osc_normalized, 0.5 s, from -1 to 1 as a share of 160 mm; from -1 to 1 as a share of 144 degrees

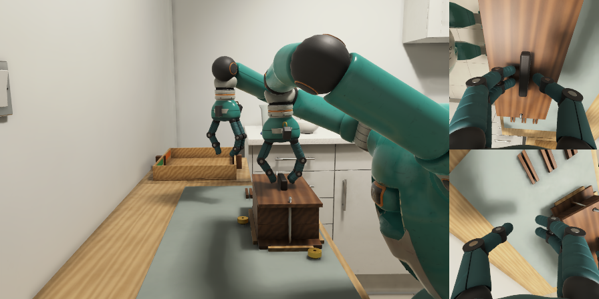R 528 -242 1000, -1 0 -100, -86 51 1, 36, tips 0 -27 145, 12 26 147, -12 26 147. L 389 -42 967, -4 0 -100, 100 1 -4, 28, tips 0 23 145, 12 -22 147, -12 -22 146. Base. Camera 512 904 1197, 2 -99 -17, -100 -2 -2

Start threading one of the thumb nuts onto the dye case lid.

[-0.095, 0.410, -0.073, -0.003, -0.001, -0.156, 0.41, 0.000, 0.000, 0.000, 0.000, 0.000, 0.000, 0.000, 0.000, 0.000, -0.118, 0.518, 0.166, -0.002, -0.005, -0.003, 0.42, 0.000, 0.000, 0.000, 0.000, 0.000, 0.000, 0.000, -0.006, 0.000, 0.000, 0.000, 0.000]
